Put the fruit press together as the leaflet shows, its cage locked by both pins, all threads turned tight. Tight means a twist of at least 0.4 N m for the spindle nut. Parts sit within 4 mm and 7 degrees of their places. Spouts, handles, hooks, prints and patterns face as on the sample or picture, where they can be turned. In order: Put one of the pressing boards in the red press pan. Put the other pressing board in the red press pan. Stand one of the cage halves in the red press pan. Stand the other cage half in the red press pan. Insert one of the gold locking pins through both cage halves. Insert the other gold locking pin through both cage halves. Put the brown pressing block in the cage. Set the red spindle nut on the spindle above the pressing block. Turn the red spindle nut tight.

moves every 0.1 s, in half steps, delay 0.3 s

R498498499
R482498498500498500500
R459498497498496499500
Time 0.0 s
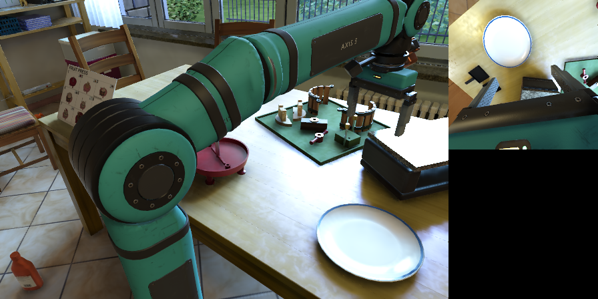C532 R582588406500600500444500583110

R426496496497492501500
R395496494496490499500
R378498493496488499500
R371498492494488498500
R369498493494488501500
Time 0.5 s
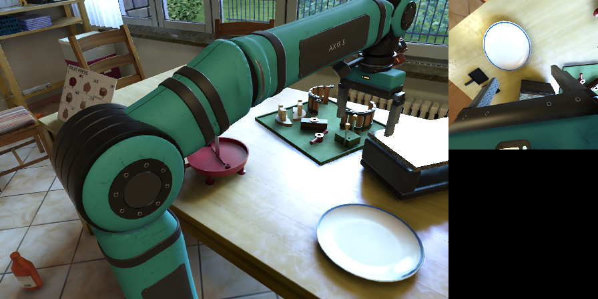C532 R574588405500600499442501581110

R368498492493486502500
R367498492493486502500
R368498492494486501500
R369498493496488502500
R367498492496488502500
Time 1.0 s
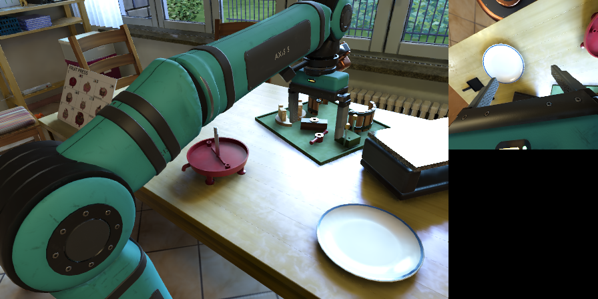C532 R546588404501600494434505575110

R368498493495488503500
R367498493494488503500
R367498494494488503500
R365498494494486503500
R366498492493486504500
